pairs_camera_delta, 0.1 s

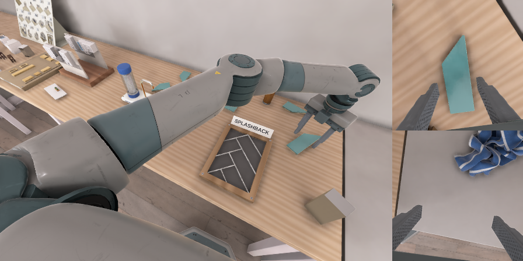R 687 150 269, 0 62 79, 91 32 -25, 128. L 428 27 657, 0 61 79, 54 67 -52, 69. Base. Head 24 52. Camera 578, 0 -61 -79

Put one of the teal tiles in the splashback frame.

R: position x=+0 y=+0 z=+0 rotation rx=+0.0 ry=+0.0 rz=+0.0 | L: position x=+1 y=+11 z=+13 rotation rx=-0.1 ry=-0.1 rz=+0.1 grip=-3 | base forward=+0 left=+0 turn_left=+0.0
